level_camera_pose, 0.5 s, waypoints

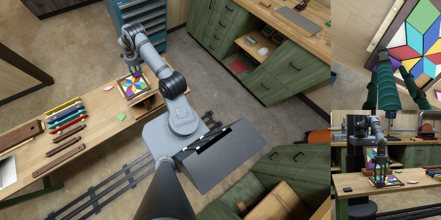R -252 793 657, 0 100 0, 32 0 -95, 63. Base. Camera 840, 0 93 36, 100 0 0
R437698414500600500532500405063 B500500500

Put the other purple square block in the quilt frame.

R436700413500600500532500405056
